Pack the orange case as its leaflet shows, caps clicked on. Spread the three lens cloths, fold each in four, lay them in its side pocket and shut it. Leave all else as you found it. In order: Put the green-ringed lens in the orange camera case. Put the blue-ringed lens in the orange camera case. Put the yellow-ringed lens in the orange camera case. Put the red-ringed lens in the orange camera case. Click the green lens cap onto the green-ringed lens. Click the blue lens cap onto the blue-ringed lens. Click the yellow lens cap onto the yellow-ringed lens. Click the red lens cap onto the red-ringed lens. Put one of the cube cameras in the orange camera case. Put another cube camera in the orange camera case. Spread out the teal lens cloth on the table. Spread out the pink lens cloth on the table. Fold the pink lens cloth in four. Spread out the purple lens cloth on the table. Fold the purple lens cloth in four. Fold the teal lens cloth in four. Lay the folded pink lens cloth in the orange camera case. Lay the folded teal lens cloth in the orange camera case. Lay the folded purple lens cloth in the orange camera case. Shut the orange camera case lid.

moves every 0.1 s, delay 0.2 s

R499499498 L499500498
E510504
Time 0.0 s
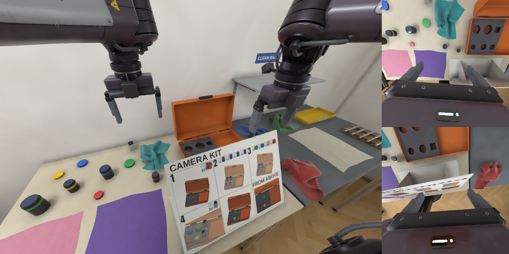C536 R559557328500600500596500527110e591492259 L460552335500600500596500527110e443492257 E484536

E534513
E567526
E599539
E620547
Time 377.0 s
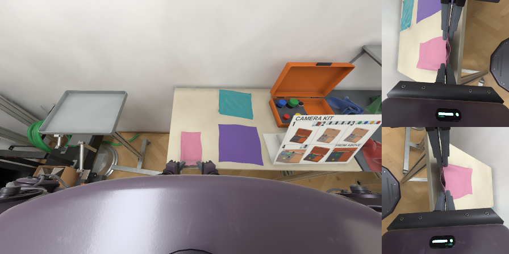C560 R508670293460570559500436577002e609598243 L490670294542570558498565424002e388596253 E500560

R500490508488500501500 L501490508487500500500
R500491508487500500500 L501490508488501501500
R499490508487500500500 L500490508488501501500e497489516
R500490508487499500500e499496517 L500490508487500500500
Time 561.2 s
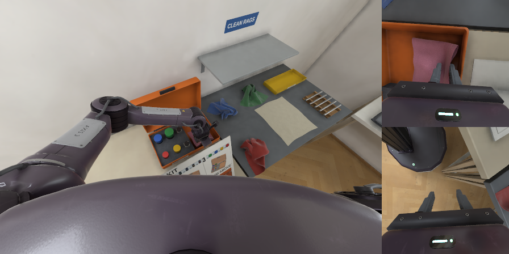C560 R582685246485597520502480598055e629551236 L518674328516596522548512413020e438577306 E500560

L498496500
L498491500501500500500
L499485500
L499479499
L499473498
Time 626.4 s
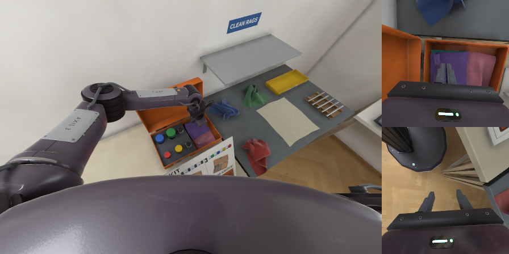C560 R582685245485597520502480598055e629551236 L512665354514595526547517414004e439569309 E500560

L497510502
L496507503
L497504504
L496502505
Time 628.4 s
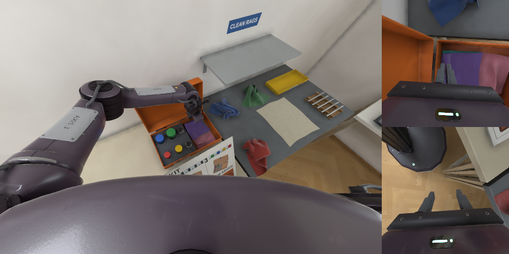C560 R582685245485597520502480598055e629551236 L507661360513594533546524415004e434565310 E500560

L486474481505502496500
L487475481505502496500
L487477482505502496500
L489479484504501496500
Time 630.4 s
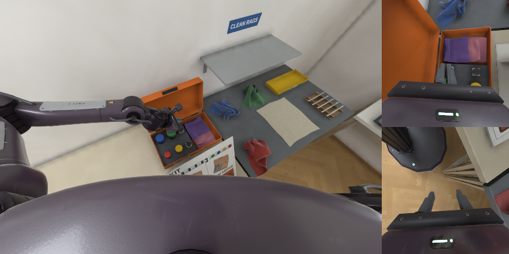C560 R582685246485597520502480598055e630551236 L481638337539578549546530416004e385556285 E500560

L470493484505503491540
L470493484505503491540
L469493484505503492540
L470492484504503492540
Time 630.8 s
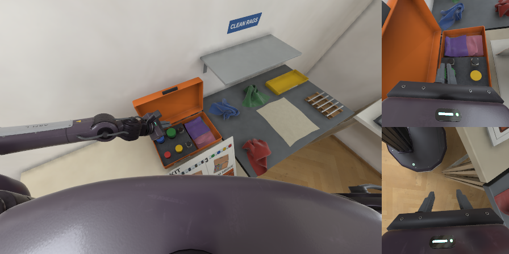C560 R583685246485597520502480598055e630551237 L468635331551568553546530416004e372554263 E500560

L470493484504503492540
L471493484505503492540
L472493486505502492532
L474494490503500490500
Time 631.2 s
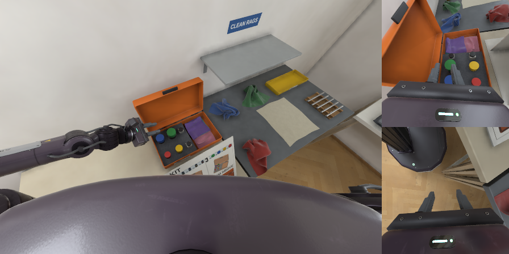C560 R583685246485597520502480598055e630551237 L455631324561558554546530416042e367549242 E500560

L476494495502499489500
L477494500501497489500
L479493504500495488500
L481493506500495487500
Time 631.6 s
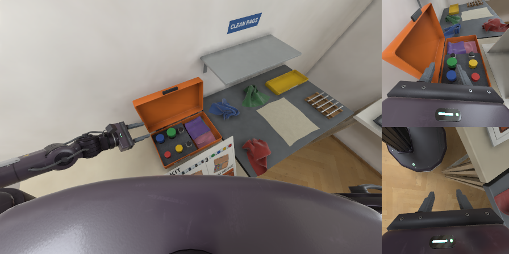C560 R583685246485597520502480598055e630551237 L444629322568546557552526418060e368547232 E500560

L481494506500494487500
L481494507500494487500
L481494507500494487500
L480494507500495488500
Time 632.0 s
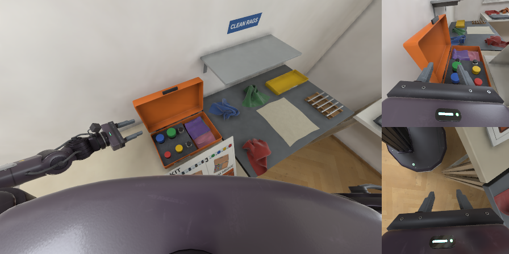C560 R583685246485597520502480598055e630551237 L435626325570532563563514423060e368547232 E500560

L480494506500495488500
L480493506501494487500
L481494506501494487500
L482494507500494488500
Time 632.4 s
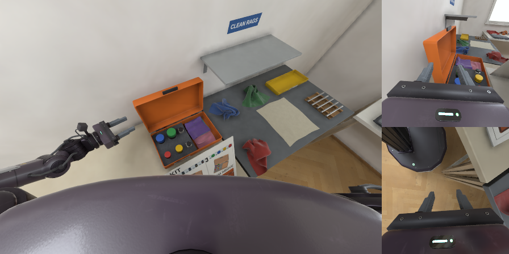C560 R583685246485597520502480598055e630551237 L426623328570518569570501429060e367548235 E500560

L484494508500495488500
L492496512500496491500
L502497516500497494500
L510499518
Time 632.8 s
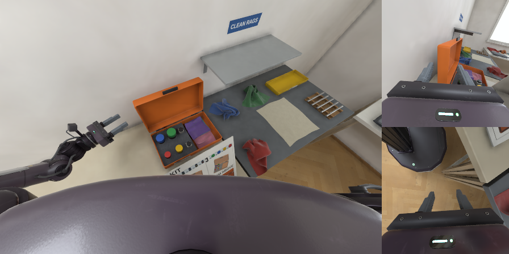C560 R583685246485597520502480598055e630551237 L420621333567507574574488434060e368551241 E500560

L514500517
L512500512e503507510
L508500507e501504505
L503500502500500500500e501503502
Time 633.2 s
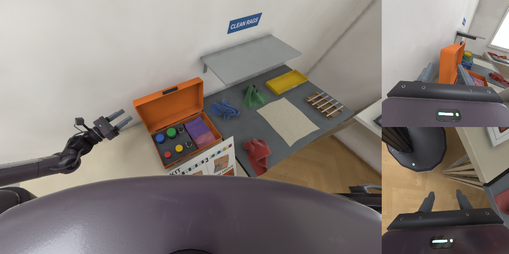C560 R583685246485597520502480598055e630551237 L425621340566505575575486435060e368554247 E500560

hold
hold
hold
hold
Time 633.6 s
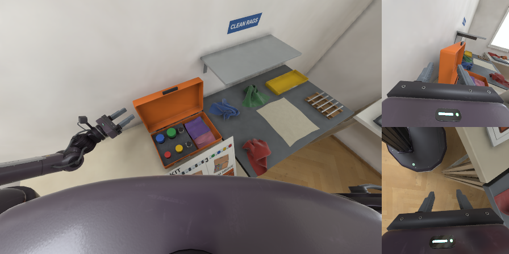C560 R583685246485597520502480598055e630551237 L426622341566505575575486435060e368555248 E500560

hold
L501499499
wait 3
L502499501
L504499503
L508499507
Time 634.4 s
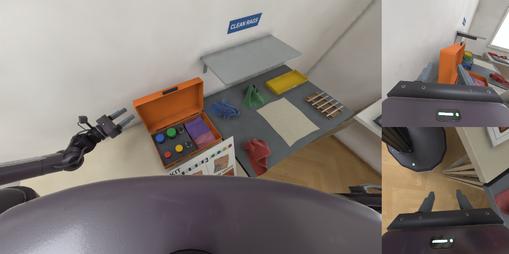C560 R583685246485597520502480598055e630551237 L426622341566505575575486435060e369555248 E500560

L511500511
L514500513
L515499514
L514499513
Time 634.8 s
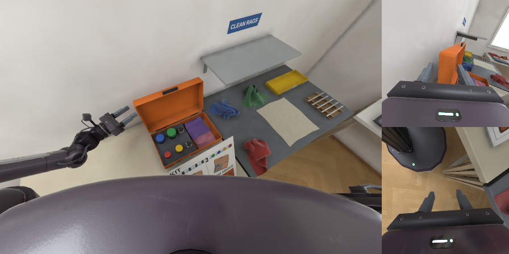C560 R583685246485597520502480598055e630551237 L430622345566505575575486435060e369556252 E500560

L512499512
L508499508
L505499504
hold
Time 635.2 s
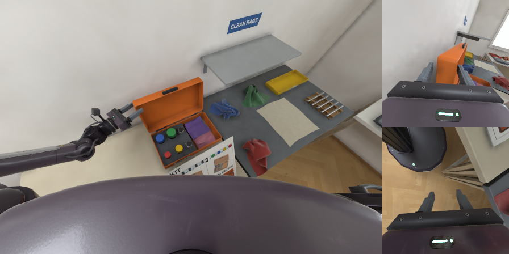C560 R583685246485597520502480598055e630551237 L436621351566505575575486435060e371558256 E500560

hold
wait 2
L500499498
L501499497501501501500
L502499495502501501500
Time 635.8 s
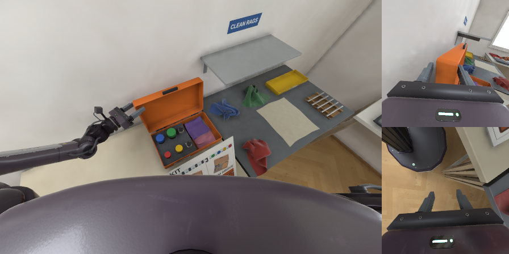C560 R583685246485597520502480598055e630551237 L436621352566505575575486435060e371559256 E500560

L503498494503501501500
L503498493503501502500
L503498494503501502500
L503498494503501501500
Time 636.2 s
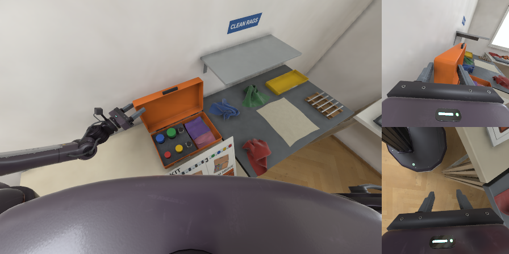C560 R583685246485597520502480598055e630551237 L437621350567504574574490434060e371558256 E500560

L503498493502501501500
L503498493502501501500
L503498493503501501500
L503499494503501502500
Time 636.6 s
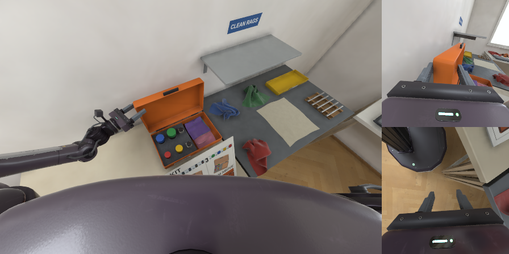C560 R583685246485597520502480598055e630551237 L439620348568502574574494433060e371558255 E500560

L503499494503501502500
L504499493502502501500
L504499493502502501500
L504499493503501502500
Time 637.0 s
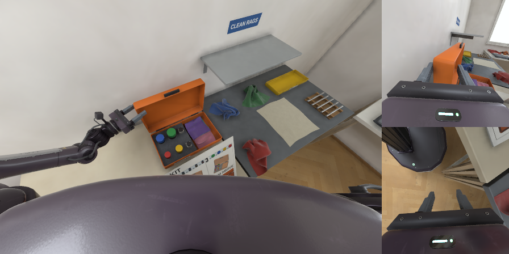C560 R583685246485597520502480598055e630551237 L440620346569501573573499431060e370559255 E500560

L503499494503501502500
hold
hold
L501499499
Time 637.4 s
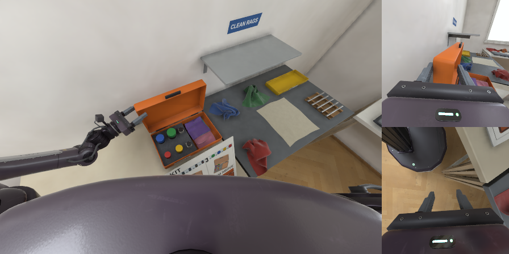C560 R583685246485597520502480598055e630551237 L441620344570500571571503430060e370559255 E500560

L501499498
L502499496501501500500
L503499494502502501500
L504499492503502502500
L506499490505503503500
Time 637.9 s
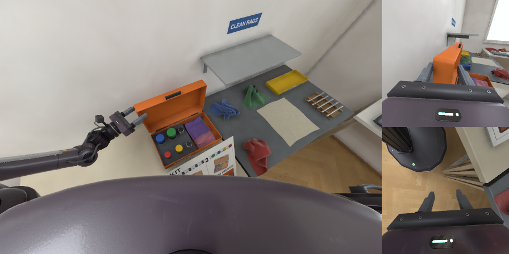C560 R583685246485597520502480598055e630551237 L442620342571499570570504429060e370559254 E500560

L507499488506504503500
L508499486506504504500
L508499485507505505500
L508500485508506505500
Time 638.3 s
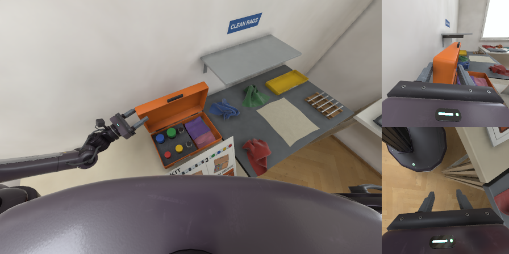C560 R583685246485597520502480598055e630551237 L444620338575497567566514426060e370559254 E500560

L508501485508505505500
L508502484507505506500
L508502484507506506500
L507502485508506506500
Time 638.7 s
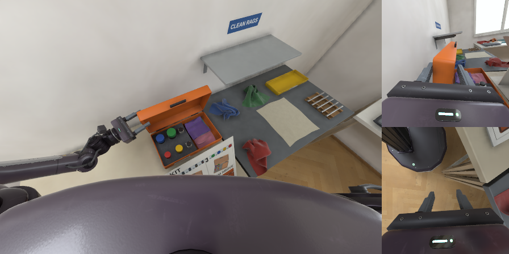C560 R583685246485597520502480598055e630551237 L448620331580496560558528424060e370558253 E500560

L507503486508505506500
L508503486507505507500
L508504486507505507500
L507504486507505506500
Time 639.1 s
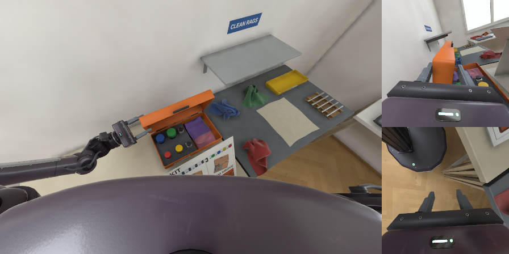C560 R583685246485597520502480598055e630551237 L451622325585498552548542423060e370558252 E500560

L507505486507505506500
L507505486507504507500
L507506486507504508507
L507507486507504508500
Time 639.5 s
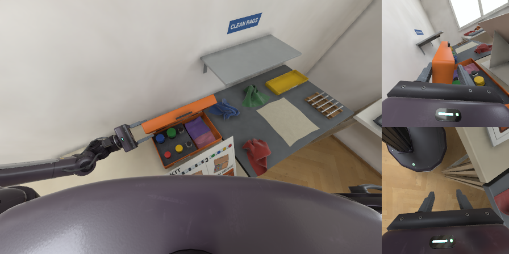C560 R583685246485597520502480598055e630551237 L454624319589501546538555425060e369557251 E500560

L507508487507504507500
L507509487507504507500
L506509487507504508500
L506509487507504508500
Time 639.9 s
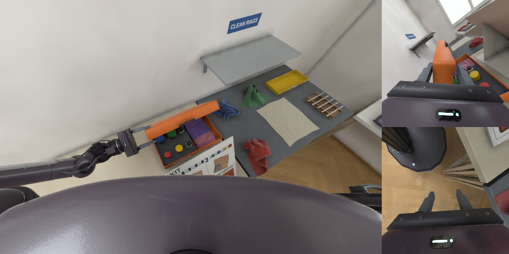C560 R583685246485597520502480598055e630551237 L457628314591507541527566430067e369556250 E500560

L506509488507503508500e500501496
L506510488507503508500e499501494
L505512488507503508500
L505512489507503508500
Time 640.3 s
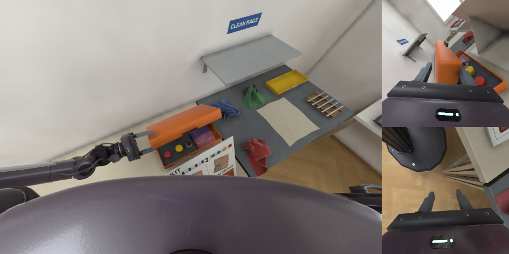C560 R583685246485597520502480598055e630551237 L460632308592514537514576437067e369556249 E500560

L506511490507502508500
L505512490507502508500
L505513489507502508500
L505514489507502507500
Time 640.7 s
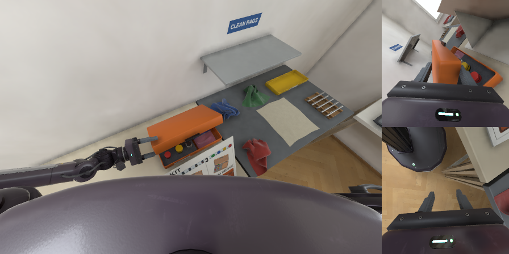C560 R583685246485597520502480598055e630551237 L462638304591521536502584445067e369557249 E500560

L505515490508502507500
L504516491508501508500
L504516492508501508500
L504515492508501507500
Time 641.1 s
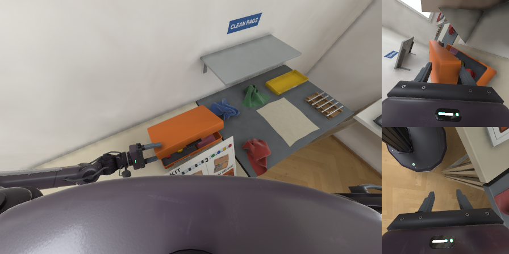C560 R583685246485597520502480598055e630551237 L465645300589528537490589456067e370559251 E500560

L503515493508500506500
L502514494507500506500
L502512495505500505500
L502509496504501504500
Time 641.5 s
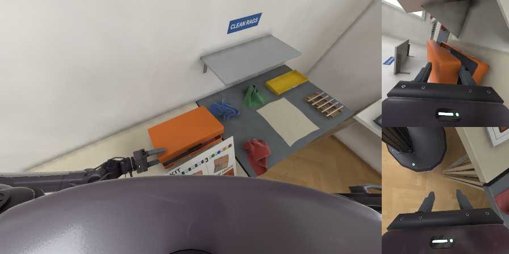C560 R583685246485597520502480598055e630551237 L466652297586532540481592467067e371563254 E500560

L501507496504501503500
L500504497
L500503498501500501500
hold
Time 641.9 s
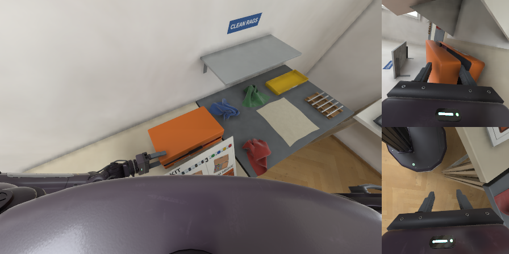C560 R583685246485597520502480598055e630551237 L467655296585534541476593472067e372565255 E500560

hold
L500499499
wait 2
L500500499
L499501498
L498502497
L498503497
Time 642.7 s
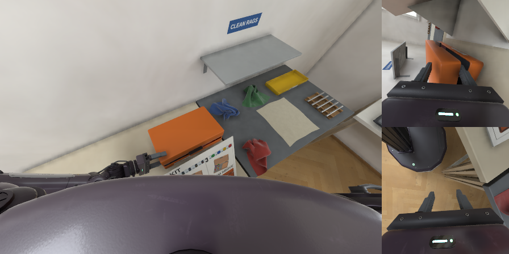C560 R583685246485597520502480598055e630551237 L467656296585534541476593473067e372565255 E500560

L497503497
L496502497
L496502497
L496501497
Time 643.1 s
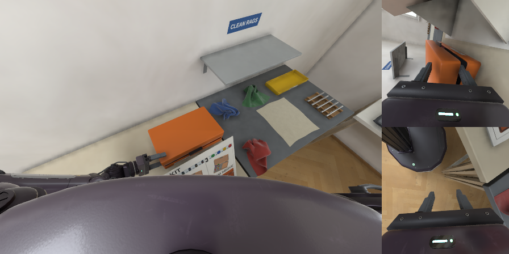C560 R583685246485597520502480598055e630551237 L466657295585534541476593472067e372566255 E500560

L496500497
L494501496
L494502496
L499500499500500500500
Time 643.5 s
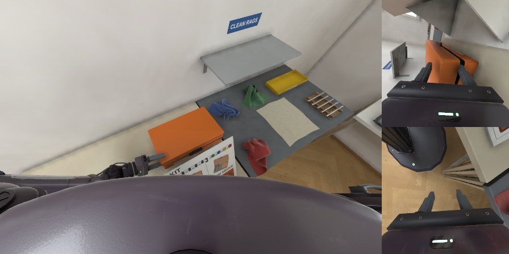C560 R582685246485597520502480598055e630551237 L464658294585533541476593473066e372566255 E500560

L500501500
hold
hold
hold
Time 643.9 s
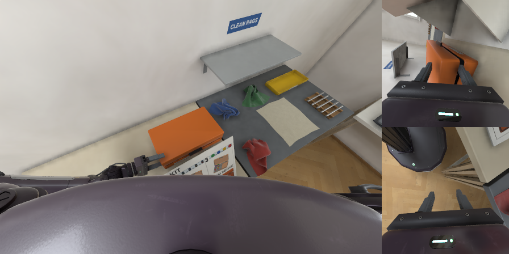C560 R583685246485597520502480598055e630551237 L464658295585533541477594473066e372566255 E500560

hold
L498502498500499501500
L496502497
L495502496e498499494
L493502495499500501500e497497491
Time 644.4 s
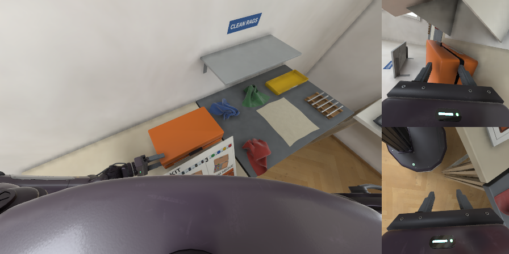C560 R582685246485597520502480598055e630551237 L464658294585533542477594473066e372566255 E500560

L491502494
L491501494
L494499496500500501500
L495498497500500502500
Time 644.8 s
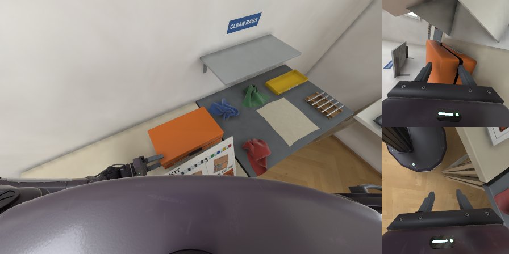C560 R582685246485597520502480598055e630551237 L462658293585534541476593473067e371565252 E500560

L494496496501500504500
L493494495501500506500
L490491493502500508500
L489490491502501510460
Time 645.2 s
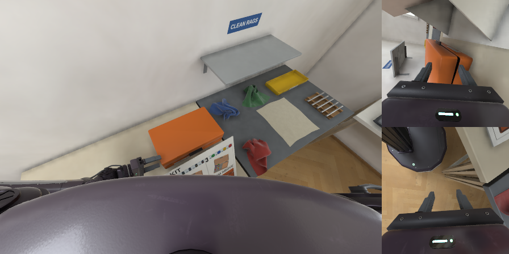C560 R583685246485597520502480598055e630551237 L459657291583537542472592473067e370561249 E500560

L492488493500501512460
L496487497498500514460
L502487501495500514500
L508488505493500513460
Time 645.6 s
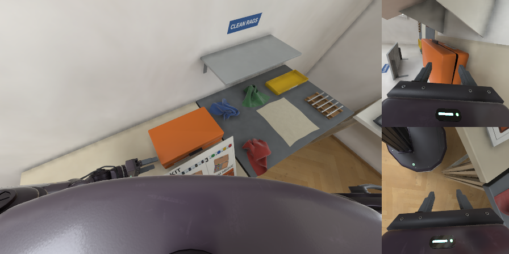C560 R583685246485597520502480598055e630551237 L456652289576550541457586474065e368551240 E500560

L510488506493500513460
L510488506492500513471
L509488506492500514500
L510489506492501514500
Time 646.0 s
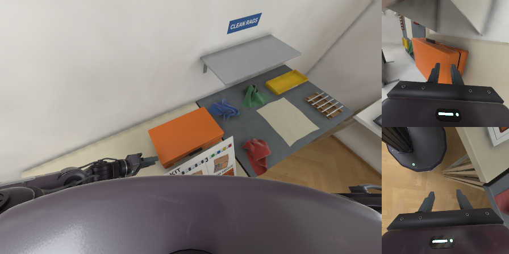C560 R583685246485597520502480598055e630551237 L459647291563569535440573466027e367548237 E500560

L513491507492501513500
L517493509493500513500
L522498512493500514500
L528503515492500514500e531521586
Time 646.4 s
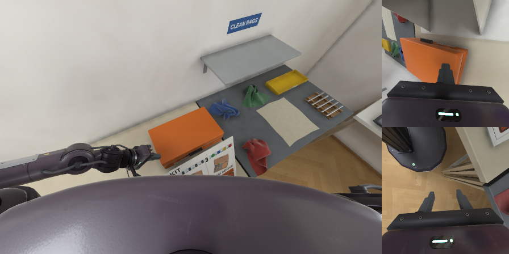C560 R583685246485597520502480598055e630551237 L464643295548584526427554459000e369554251 E500560

L531505517492500513500
L532504516493500514500
L532504515493500514500
L532503514492500513500
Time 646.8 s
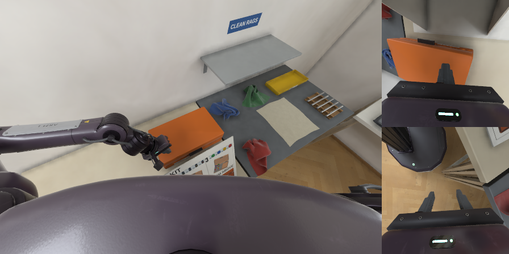C560 R583685246485597520502480598055e630551236 L477644302529594516417533454000e387561286 E500560

L530504512492500512500e565491544
L526505512494500511500e562480535
L521509510496500509500e551481524
L517513508497500505500e540488514
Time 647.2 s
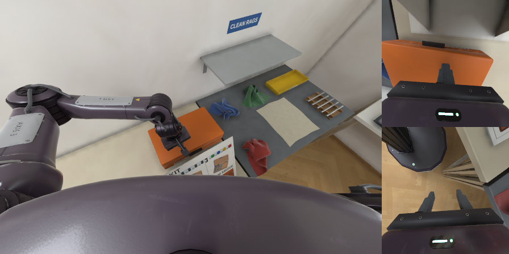C560 R582685246485597520502480598055e629551236 L490646309510599505413511452000e415558307 E500560

L512514506498500503500e528493508
L508513505499500502500e520501504
L505509502e513503502
L503505501
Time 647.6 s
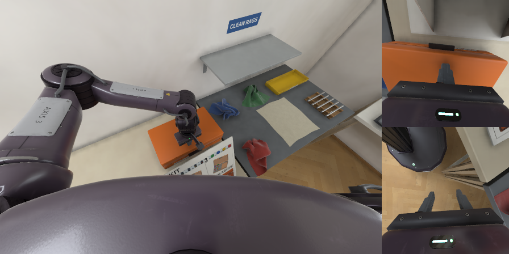C560 R582685246485597520502480598055e629551236 L497651313502600501413502451000e428555311 E500560

L501501500500500500500
hold
hold
L499500499
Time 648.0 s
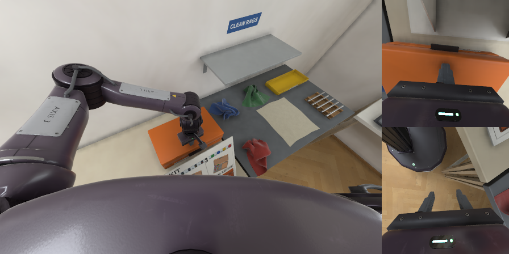C560 R582685246485597520502480598055e629551236 L499654313501600500413501451000e430555311 E500560

hold
hold
hold
L498500499
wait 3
L498502499
L498505499
L498507499
L498508500
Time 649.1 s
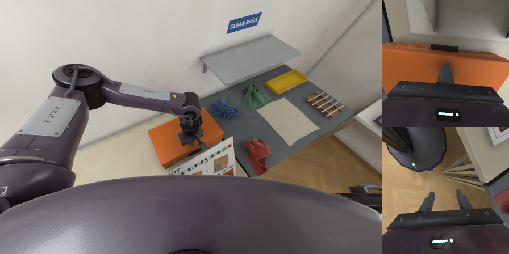C560 R582685246485597520502480598055e629551237 L499654313501600500413501451000e430556311 E500560

L498509500
L500505500
L500508500
L500509500
